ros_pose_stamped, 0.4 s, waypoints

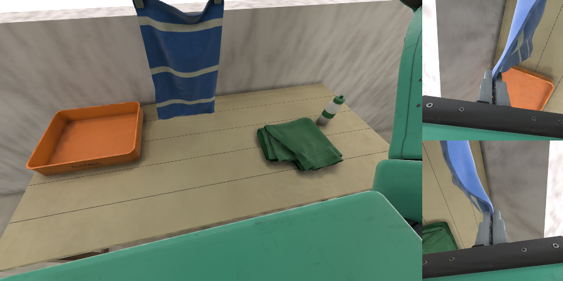R 749 -168 542, 47 0 -88, 88 0 47, 3. L 752 61 542, 47 0 -88, -88 1 -47, 3. Base. Head -12 52. Camera 131 -16 658, 60 -13 -79, -21 -98 0
right_pose: {position: {x: 0.7492, y: -0.1678, z: 0.5423}, orientation: {x: 0.687, y: 0.685, z: 0.172, w: 0.171}}
right_gripper: {position: 0.0026}
left_pose: {position: {x: 0.7520, y: 0.0606, z: 0.5418}, orientation: {x: -0.683, y: 0.689, z: -0.172, w: 0.171}}
left_gripper: {position: 0.0028}
base: {forward: 0.0000, left: 0.0000, turn_left: 0.000}
head: {pan: -0.209, tilt: 0.906}

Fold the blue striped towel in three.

right_pose: {position: {x: 0.7492, y: -0.1678, z: 0.5424}, orientation: {x: 0.686, y: 0.685, z: 0.172, w: 0.172}}
right_gripper: {position: 0.0008}
left_pose: {position: {x: 0.7520, y: 0.0605, z: 0.5420}, orientation: {x: -0.682, y: 0.690, z: -0.172, w: 0.172}}
left_gripper: {position: 0.0014}
base: {forward: 0.0000, left: 0.0002, turn_left: 0.000}
